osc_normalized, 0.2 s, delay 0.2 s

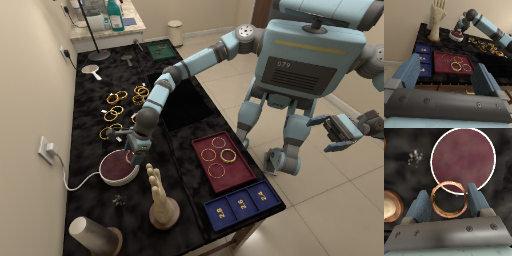R 779 -504 106, 41 -29 -86, -58 -81 0, 66. L 516 96 234, 57 -82 -7, -81 -58 10, 94. Camera 1059 -124 709, -61 -28 -74, -41 91 0

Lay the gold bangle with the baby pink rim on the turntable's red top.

[0.052, -0.140, -0.010, -0.004, -0.010, -0.064, -0.32, 0.000, 0.000, 0.000, 0.000, 0.000, 0.000, -1.00]
